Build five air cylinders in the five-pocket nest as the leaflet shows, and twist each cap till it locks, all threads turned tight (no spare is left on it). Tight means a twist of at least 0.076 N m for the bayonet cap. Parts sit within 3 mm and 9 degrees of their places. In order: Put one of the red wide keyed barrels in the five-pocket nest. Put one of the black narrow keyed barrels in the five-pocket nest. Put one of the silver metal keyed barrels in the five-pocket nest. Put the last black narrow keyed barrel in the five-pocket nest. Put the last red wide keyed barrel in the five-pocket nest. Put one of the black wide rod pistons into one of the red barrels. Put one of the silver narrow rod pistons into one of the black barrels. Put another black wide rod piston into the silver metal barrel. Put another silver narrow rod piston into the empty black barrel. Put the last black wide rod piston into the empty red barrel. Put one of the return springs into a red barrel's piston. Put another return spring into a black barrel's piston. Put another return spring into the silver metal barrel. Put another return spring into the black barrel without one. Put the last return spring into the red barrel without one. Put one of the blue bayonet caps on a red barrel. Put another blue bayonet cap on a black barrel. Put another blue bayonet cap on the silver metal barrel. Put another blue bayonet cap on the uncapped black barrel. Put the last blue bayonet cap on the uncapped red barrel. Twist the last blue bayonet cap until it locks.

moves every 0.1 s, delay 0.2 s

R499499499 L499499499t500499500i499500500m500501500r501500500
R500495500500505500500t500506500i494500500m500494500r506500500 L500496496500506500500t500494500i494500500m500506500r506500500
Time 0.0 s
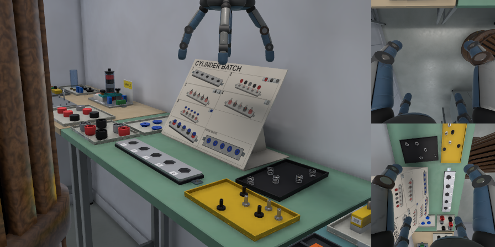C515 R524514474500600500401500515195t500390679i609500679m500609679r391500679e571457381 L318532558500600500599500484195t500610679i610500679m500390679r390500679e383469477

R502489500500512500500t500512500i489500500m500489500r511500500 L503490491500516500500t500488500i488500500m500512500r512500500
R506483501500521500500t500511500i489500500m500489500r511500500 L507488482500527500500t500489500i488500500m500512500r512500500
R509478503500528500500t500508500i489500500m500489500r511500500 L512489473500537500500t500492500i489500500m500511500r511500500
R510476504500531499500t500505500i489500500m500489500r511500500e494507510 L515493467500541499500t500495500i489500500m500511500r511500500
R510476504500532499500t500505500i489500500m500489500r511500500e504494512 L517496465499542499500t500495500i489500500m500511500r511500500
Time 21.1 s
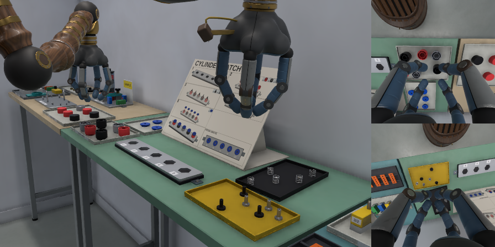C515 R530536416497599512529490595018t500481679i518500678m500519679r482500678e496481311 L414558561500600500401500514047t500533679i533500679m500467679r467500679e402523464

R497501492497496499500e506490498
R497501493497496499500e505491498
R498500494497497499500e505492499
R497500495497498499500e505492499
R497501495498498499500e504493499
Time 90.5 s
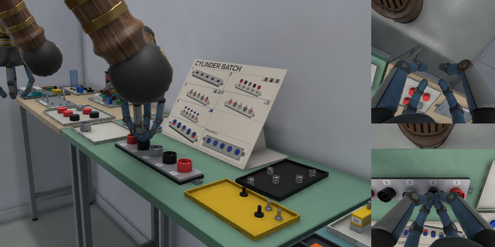C515 R468577503501600500515500599001t500490679i511500678m500511679r490500679e479518400 L332561587500600500407500464047t500533679i533500679m500466679r466500679e394520509

Rt500499500m500501500
R499499498t500499500i501500500m500502500r499500500
Rt500499499i501500499r499500499
Rt500497499i503500499m500503499r497500499
Rt500493499i507500499m500507499r492500499
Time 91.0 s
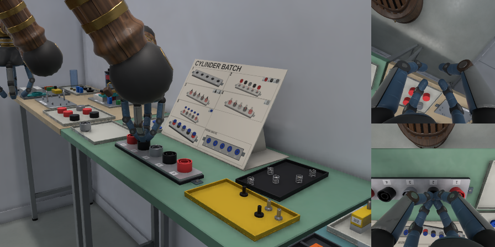C515 R468577503501600500515500599006t500487679i513500679m500513680r487500680e479518400 L332561587500600500407500464047t500533679i533500679m500466679r466500679e394520509

Rt500494500
Ri503500501m500504500r496500500
hold
R500494499t500501500m500499500
R501488498t500501500
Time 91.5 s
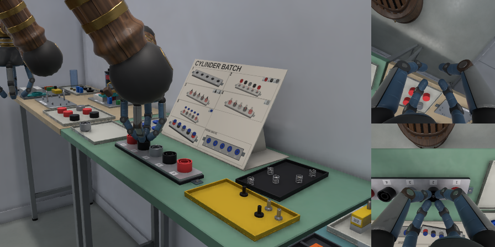C515 R468577503501600500515500599019t500481678i519500678m500519679r481500679e479518400 L332561587500600500407500464047t500533679i533500679m500466679r466500679e394520509

R508490488
R518496474500499500500e504503476
R525499464e497508467
R528499459500498500500e493510464
R529500458499497500500e496506464
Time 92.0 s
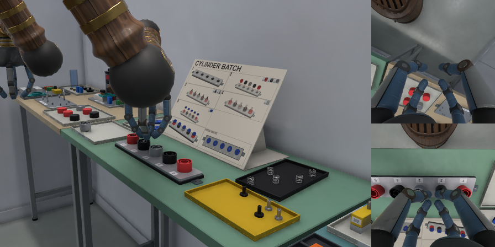C515 R473574496501600501514499599017t500482678i519500679m500519679r481500679e480518394 L332561587500600499407500464047t500533679i533500679m500466679r466500679e394520509

R530500458499497500500e508497464
R530500458499498500500e526485461
R532500456499498500500e528482459
R533500453499497501500e517486459
R532500453499497501500e509488460
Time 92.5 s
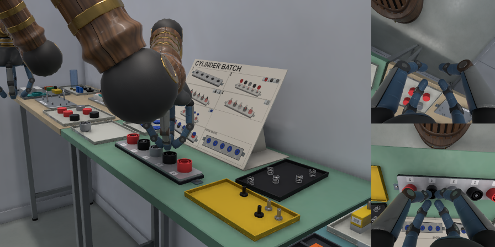C515 R490574474501600501509499600017t500482678i519500679m500519679r481500679e482519372 L332561587500600499407500464047t500533679i533500679m500466679r466500679e394520509

R532500454499498500500
R533499454499498500500
R533499454499497501500
R532500455499497501500
R532500455499498500500
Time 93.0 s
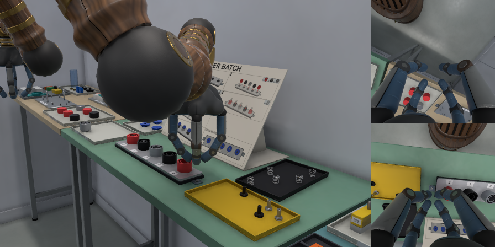C515 R508574448500600501504499600017t500482678i519500679m500519679r481500679e487512348 L332561587500600500407500464047t500533679i533500679m500466679r466500679e394520509

R532499455499498500500
R532499455500497500500
R531500455500497500500
R529502458500498500500
R525505464500498500500
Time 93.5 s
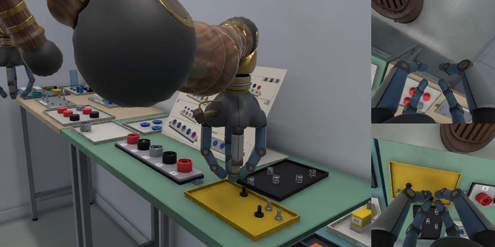C515 R526574424500600501499499600017t500482678i519500679m500519679r481500679e487503328 L332561587500600500407500464047t500533679i533500679m500466679r466500679e394520509

R519508473499498500500
R511510484499498500500
R504509493
R501504498500499499500
R499500499
